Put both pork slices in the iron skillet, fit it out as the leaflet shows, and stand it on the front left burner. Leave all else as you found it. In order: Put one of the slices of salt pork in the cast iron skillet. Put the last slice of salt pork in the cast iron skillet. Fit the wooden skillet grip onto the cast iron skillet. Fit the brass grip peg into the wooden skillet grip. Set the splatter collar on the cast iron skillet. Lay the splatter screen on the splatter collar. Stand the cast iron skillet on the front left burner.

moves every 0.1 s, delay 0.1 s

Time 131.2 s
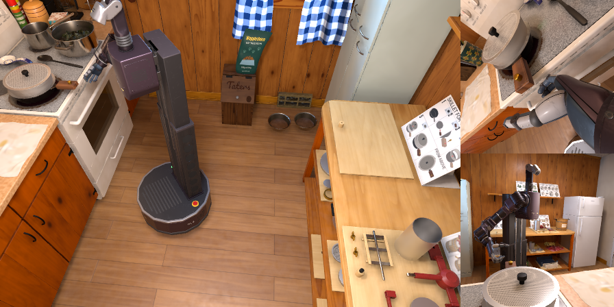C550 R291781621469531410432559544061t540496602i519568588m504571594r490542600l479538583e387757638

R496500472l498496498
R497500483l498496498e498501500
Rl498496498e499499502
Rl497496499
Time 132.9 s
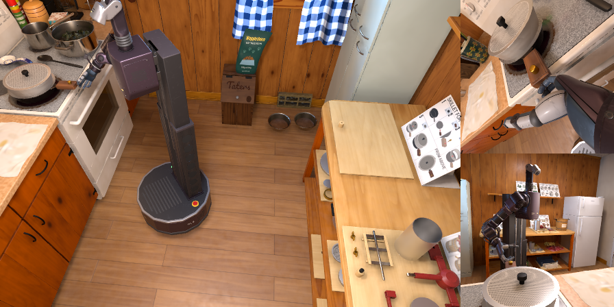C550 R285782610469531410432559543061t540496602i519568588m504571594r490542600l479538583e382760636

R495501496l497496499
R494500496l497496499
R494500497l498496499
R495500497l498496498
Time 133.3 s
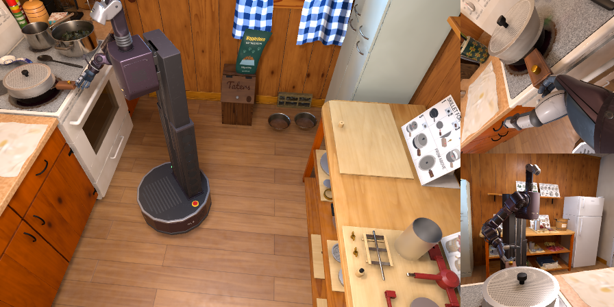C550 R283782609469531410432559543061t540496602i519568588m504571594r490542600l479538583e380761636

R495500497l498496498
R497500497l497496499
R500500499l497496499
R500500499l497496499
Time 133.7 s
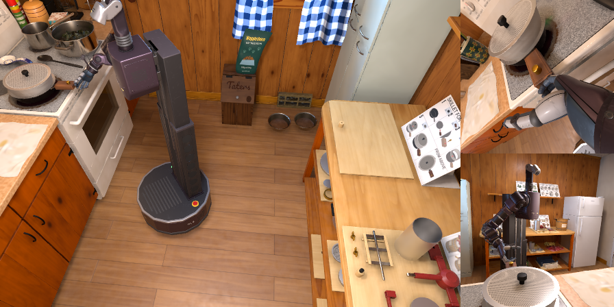C550 R281782609469531410432559544061t540496602i519567588m504571594r490542600l479538583e379761636

Rl498496499
Rl498496499
Rl498496499
Rl497496499
R500499498l497496498
R506495499l497496498
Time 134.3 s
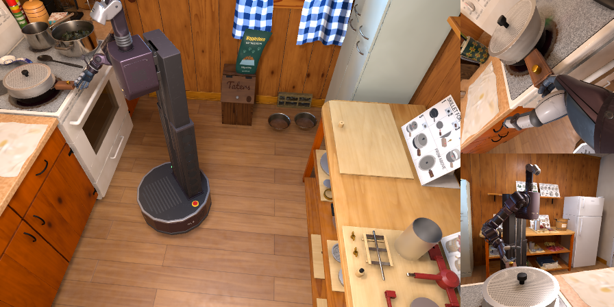C550 R281782609469531410432559543061t540496602i519568588m504571594r490542600l479538583e379761636

R512489500l497496498
R514478505l497496499
R512467510l497496499
R509461514l498496499
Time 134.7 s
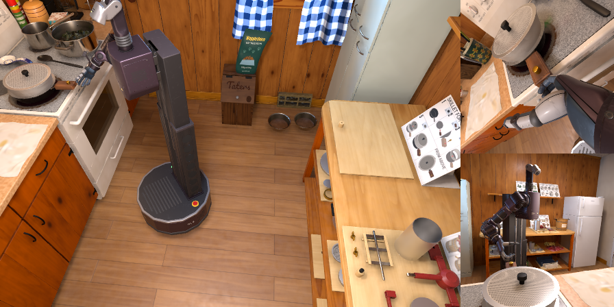C550 R286776611469531410432559544061t540496602i519568588m504571594r490542600l479538583e383759637

R506460514l498496499
R505466512l498496499
R504475508l497496499
R502485504l497496499
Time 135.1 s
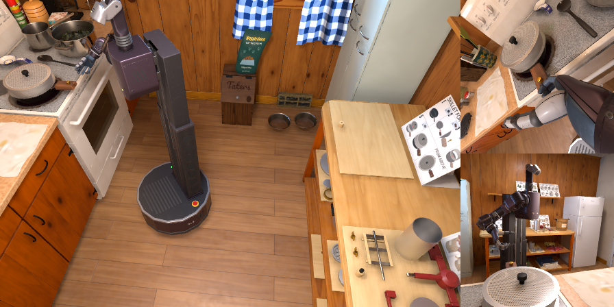C550 R288761617469531410432559544061t540496602i519568588m504571594r490542600l479538583e384752643

Rl497496499
Rl497496498
Rl498496498
Rl498496498
Rl498496499
Ri500500501l497496499
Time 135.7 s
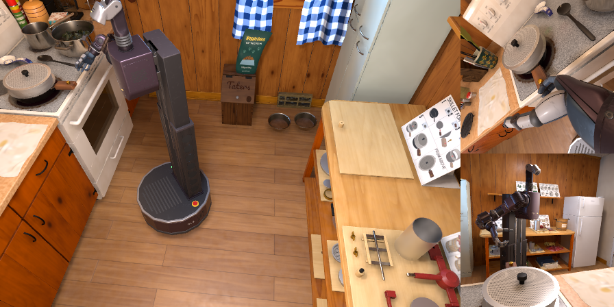C550 R289759618469531410432559543061t540496602i519568588m504571594r490542600l479538583e384750645

Rt496499501i500504508m500502502r500502500l497496499
Rt488496502i499511515m500507507r499512504l495501503
Rt480495502i499518514m499512509r499527505l493514509
Rt477495501i498514508m499513508r499540503l494535508
Rm499512505r500535499l499543501
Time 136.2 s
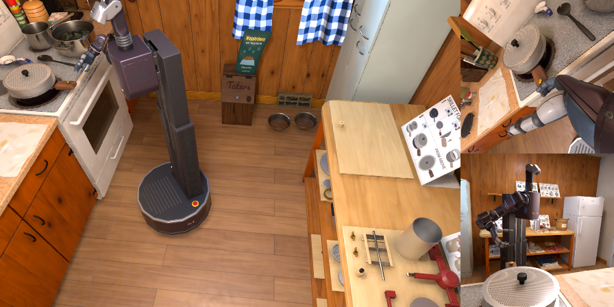C550 R289759618469531410432559543078t525491604i519583604m504580601r489559604l474545590e384750645

Ri499503500l503534496
Rr500511498l505517494
Rr500505499l503508496
hold
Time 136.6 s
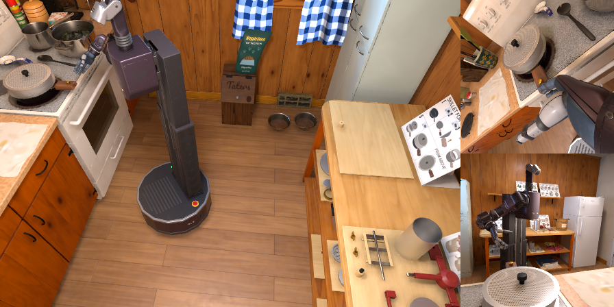C550 R289759618469531410432559543081t513490603i517589604m503590605r489589603l476583588e384750645

hold
hold
hold
hold
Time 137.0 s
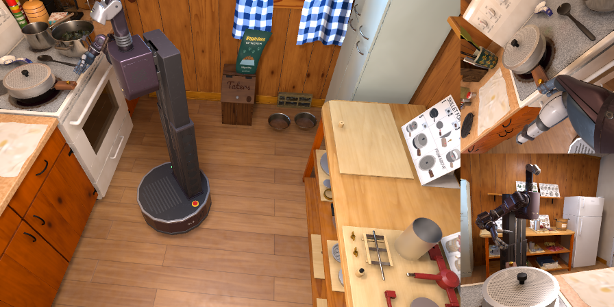C550 R289759618469531410432559543081t513490603i517589604m503590605r489590602l477588586e384750645

hold
hold
hold
hold
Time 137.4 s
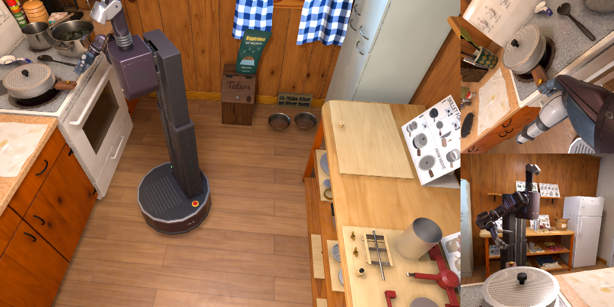C550 R289759618469531410432559543081t513490603i517589604m503590605r489590602l477588586e384750645

hold
hold
hold
hold
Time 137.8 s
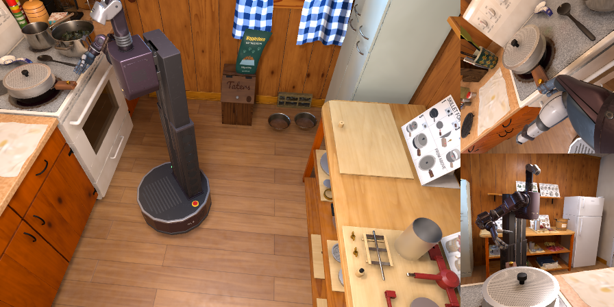C550 R289759618469531410432559543081t513490603i517589604m503590605r489590602l477588586e384750645

done
